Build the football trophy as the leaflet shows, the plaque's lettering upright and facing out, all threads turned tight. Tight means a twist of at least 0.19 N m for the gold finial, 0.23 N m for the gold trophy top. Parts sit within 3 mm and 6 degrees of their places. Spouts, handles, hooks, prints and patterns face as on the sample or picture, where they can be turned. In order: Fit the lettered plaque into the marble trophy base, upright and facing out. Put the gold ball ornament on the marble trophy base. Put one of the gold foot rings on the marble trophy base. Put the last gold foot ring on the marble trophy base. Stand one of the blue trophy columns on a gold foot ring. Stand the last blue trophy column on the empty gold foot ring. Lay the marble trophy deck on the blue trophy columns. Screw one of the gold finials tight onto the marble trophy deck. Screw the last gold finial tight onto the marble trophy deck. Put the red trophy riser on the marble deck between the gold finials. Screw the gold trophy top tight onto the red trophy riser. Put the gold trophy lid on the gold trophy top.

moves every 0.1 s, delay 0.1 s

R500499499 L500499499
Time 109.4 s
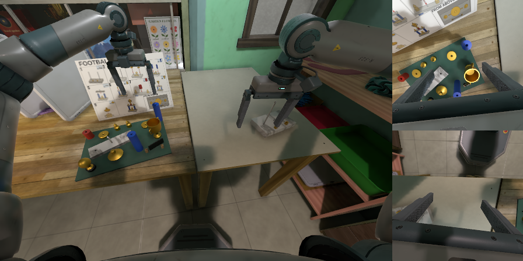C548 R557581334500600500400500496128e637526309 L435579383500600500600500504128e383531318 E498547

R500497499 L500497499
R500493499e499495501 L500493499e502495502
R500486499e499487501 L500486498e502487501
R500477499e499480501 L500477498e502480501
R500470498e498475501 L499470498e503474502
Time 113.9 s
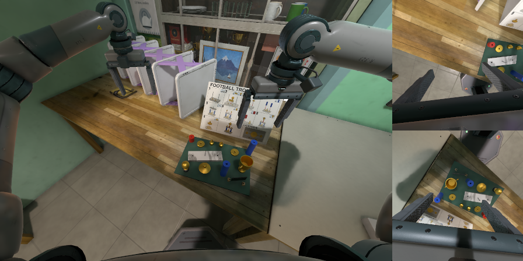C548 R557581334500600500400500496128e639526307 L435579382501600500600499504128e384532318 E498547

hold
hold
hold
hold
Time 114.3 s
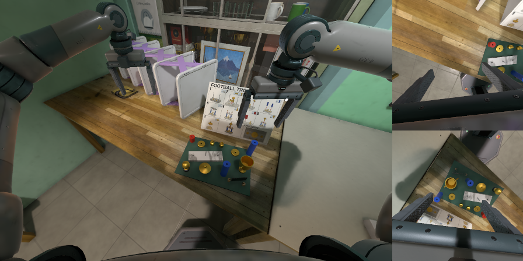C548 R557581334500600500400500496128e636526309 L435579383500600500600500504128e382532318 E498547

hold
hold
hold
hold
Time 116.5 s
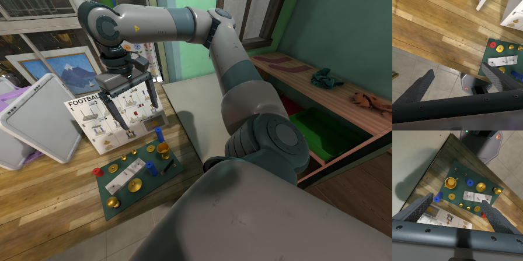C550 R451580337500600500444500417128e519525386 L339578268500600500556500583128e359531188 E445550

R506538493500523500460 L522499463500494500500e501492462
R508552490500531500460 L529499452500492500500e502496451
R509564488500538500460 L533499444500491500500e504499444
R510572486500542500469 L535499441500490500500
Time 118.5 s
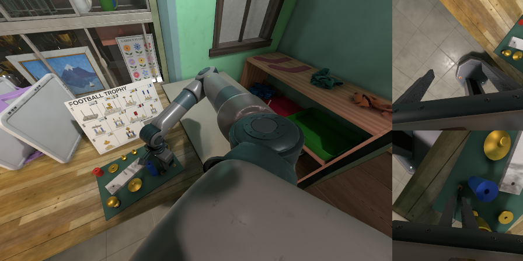C550 R460660325500600500416500554017e516571385 L377578205500600500522500598128e377534123 E445550

hold
hold
L502498499
R502498499 L503498499
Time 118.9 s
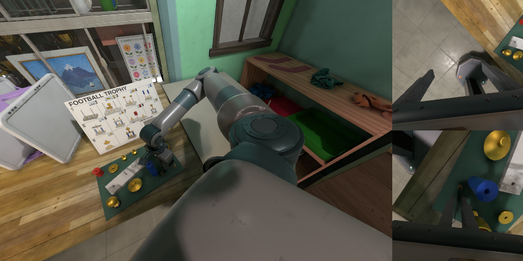C550 R460660325500600500416500554017e516571385 L377578205500600500521500598128e377534123 E445550

hold
hold
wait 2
R501507501
R500514501
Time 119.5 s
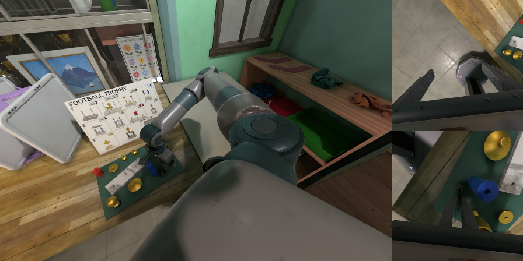C550 R460660324500600500416500553017e516571385 L377578205500600500522500598128e377534123 E445550

R501519501
R501517500
R501512500
hold
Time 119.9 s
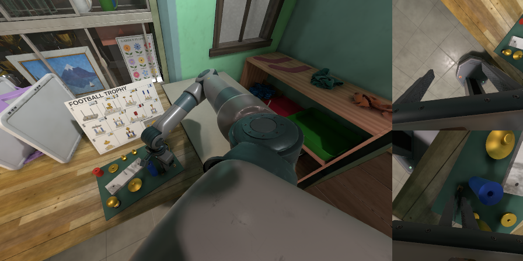C550 R460664325500600500416500554017e516574384 L377578205500600500522500598128e377534123 E445550

hold
R501500499500500500483
hold
hold
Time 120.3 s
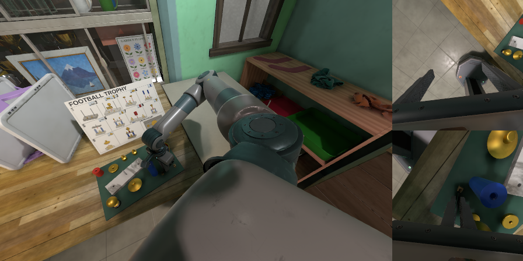C550 R460666325500600500416500554002e516575384 L377578205500600500522500598128e377534123 E445550

hold
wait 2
R503488501500502500500
R507476503501504500500
R520463510501512500500
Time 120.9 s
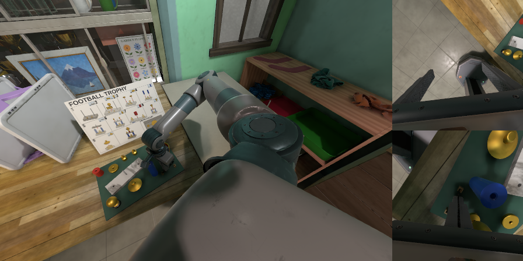C550 R460665325500600500416501554002e516574384 L377578205500600500522500598128e377534123 E445550

R536457518501521500500
R553459527501531499500e569471510
R566466533500539499500e586470504 L502498500
R573474537501543499500
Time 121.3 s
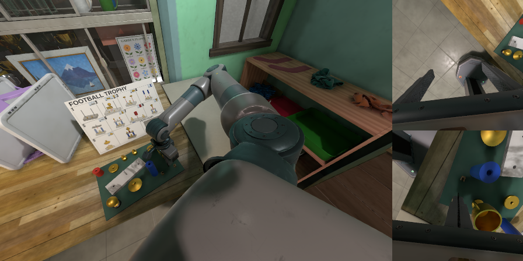C550 R469654329500600501427500568002e528568387 L377578205500600500522500598128e377534123 E445550

R576479537500545498500
R577481538501546498500
R577481538500547498500
R578481537501547498500
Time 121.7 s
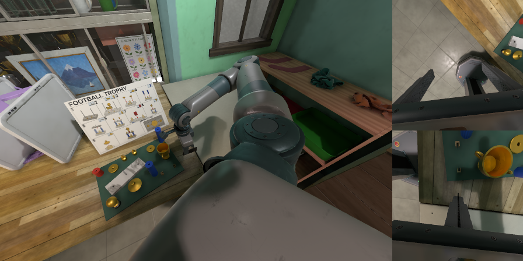C550 R487647339501600500459500591002e559559385 L377578205500600500521500598128e377534123 E445550

R578481537501547498500
R578481537500546498500
R577481538500546498500e585472439
R577481538500546498500e576476435
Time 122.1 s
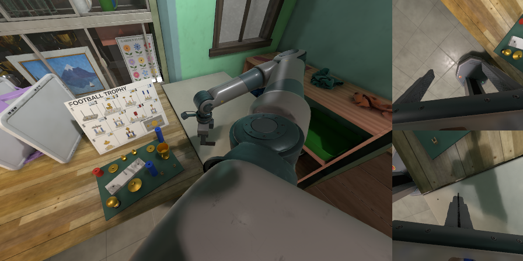C550 R514641353503600499515500599002e591549372 L377578205500600500521500598128e376534123 E445550

R577481537500546499500e568480432
R577481536500547499500e557483434
R577481536500547499500e548486437
R577481537500547498500e540486443
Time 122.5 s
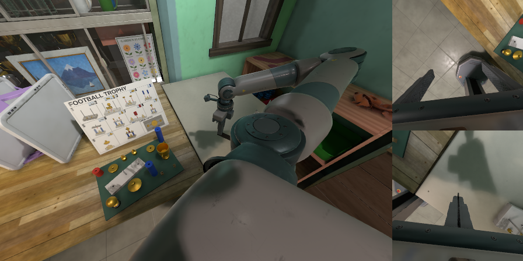C550 R537635365503600497560501580002e614541351 L377578205500600500522500598128e376534123 E445550

R577481537499546498500e531491450
R577481538499546499500
R577482537499546499500
R576481537499546499500e515494469
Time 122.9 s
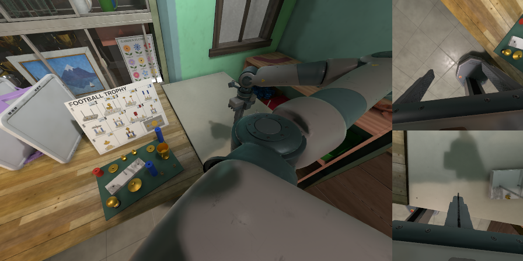C550 R560630377502600494591501542002e625538335 L376578205500600500522500598128e376534124 E445550

R576481537499546499500e511495476
R576481537500546499500e508498482
R576481537500547499500e505498488
R576481537499547499500e502499495
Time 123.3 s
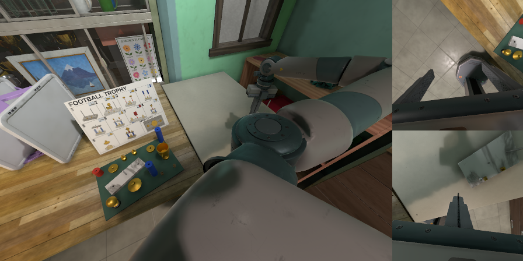C550 R583624389499600492600501493002e629537326 L376578205500600500522500598128e376534124 E445550

R576483538499546500500
R574494537499545500500
R570510535500542500500
R554536527500533499500e493519518
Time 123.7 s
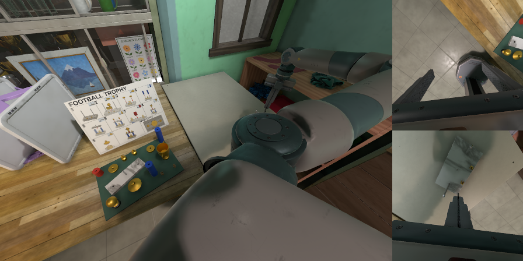C550 R603620400495600492587501451002e629537326 L376578205500600500522500598128e376534124 E445550

R537557519501523499500
R520572510
R509575504e492531517 Le500500500
R503565501e493527513
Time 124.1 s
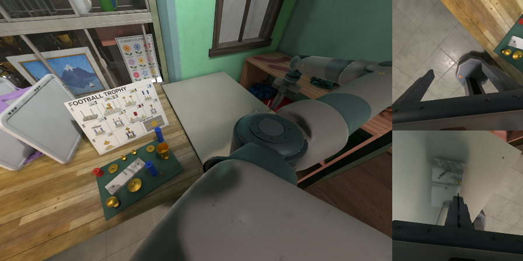C550 R620634409491599493564500423002e627543331 L376578205500600500522500598128e376534123 E445550

R501549499e494522512
R500530499e496514507
hold
hold
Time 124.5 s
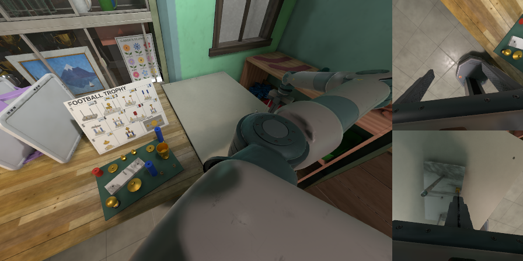C550 R621651409492599494563500423002e625550335 L376577205500600500522500598128e376533123 E445550

hold
R501499498
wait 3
R500499498
hold
hold
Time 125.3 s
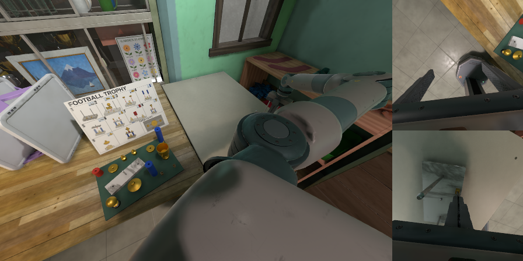C550 R621653409492600494563500423002e625551335 L376578205500600500522500598128e376533123 E445550

hold
R499502499
R498506500
R498508500
R499508500
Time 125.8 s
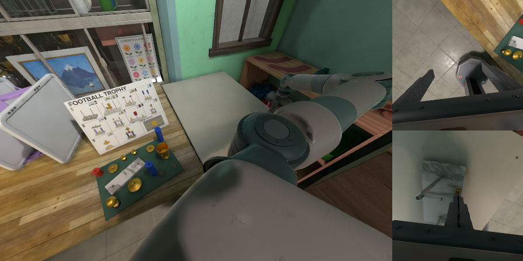C550 R620653409492600494563500423002e625551336 L376578205500600500522500598128e376533124 E445550

hold
R501502500500500500500
R501502500
R501503499
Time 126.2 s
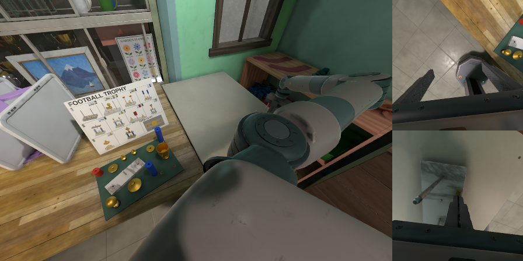C550 R620656409492600494563500423002e624552336 L376578205500600500522500598128e376533123 E445550

R500504499
R500504498501500498500
R500505498503500496500
R500506498504500494500
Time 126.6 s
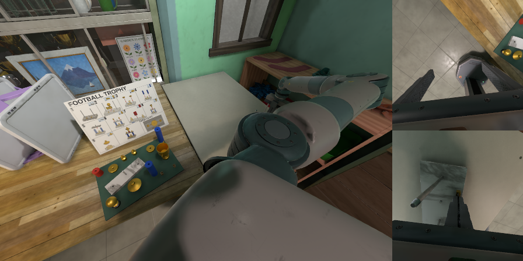C550 R620657409493600494563500423002e624553337 L376578205500600500522500598128e376533123 E445550

R499507498505500495500
R499507498504500496500
R500505498503500497500
hold
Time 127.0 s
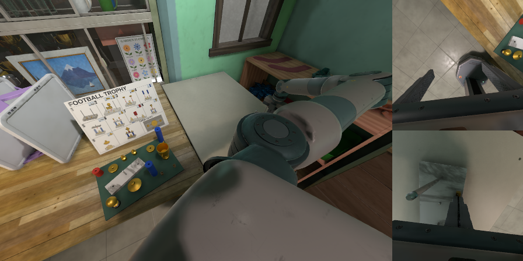C550 R620659409498600498563500423002e625551336 L376578205500600500522500598128e376533124 E445550

hold
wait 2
R500500499
R501499499500500500512
hold
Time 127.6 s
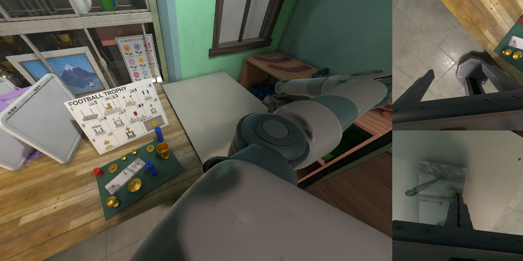C550 R620660409500600500563500423002e625550336 L376578205500600500522500598128e376533124 E445550

hold
hold
R500496498
R500486498e503497495
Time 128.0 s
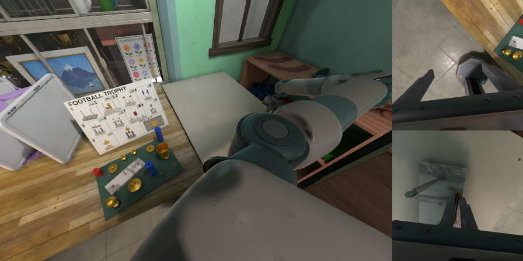C550 R620660409500600500563500423014e625550335 L376578205500600500522500598128e376533123 E445550

R500473498e505491491 Le500499501
R501454499e508483486 Le500499501
R500437498e508475484
R497424497e508469483
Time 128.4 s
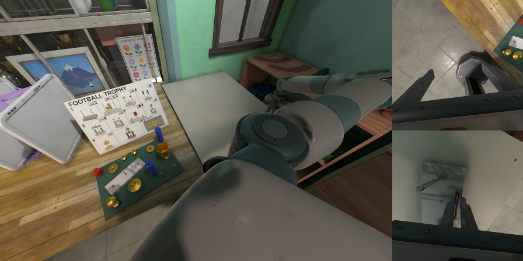C550 R620654409500600500563500423014e626548333 L376578205500600500521500598128e376533123 E445550

R491419495500498500500e508469480
R474426489500495501500
R456439483500492501500
R438461476500488500500
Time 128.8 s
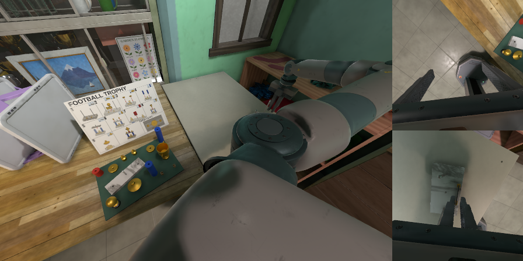C550 R617631408500600500564500424014e629539328 L376578205500600500522500598128e376533124 E445550

R427480472499486500500e501486494
R420494469499485500500e498494503
R418501467499485501500e496498508
R418504466499484501500e495500512
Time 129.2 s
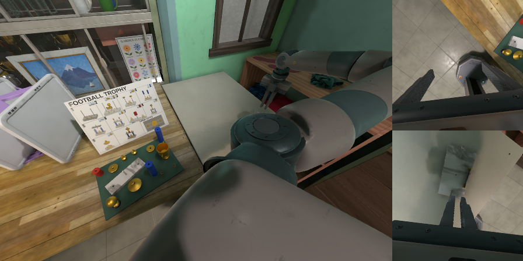C550 R597622401501600500574500433014e629533325 L376578205500600500521500598128e376533124 E445550

R419505465500484501500e490501520
R418505465500484501500e488503525
R418505465500484501500e485506531
R419505464499484501500e482508536
